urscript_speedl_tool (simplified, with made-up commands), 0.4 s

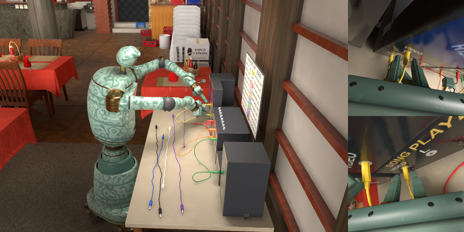R 232 939 2013, 65 61 46, -5 63 -77, 24. L 235 855 2039, 60 69 -41, -3 -50 -87, 24. Base. Camera 1013, 0 43 90, 100 0 0

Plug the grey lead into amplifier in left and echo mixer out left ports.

right: speedl(in_tool([-0.026, 0.043, -0.157, -0.46, 0.28, 0.21]), a=5)
right: rq_move(200)
left: speedl(in_tool([-0.080, -0.047, -0.119, 0.44, 0.19, -0.27]), a=5)
left: rq_move(199)
set_base([0.000, 0.000, 0.000])
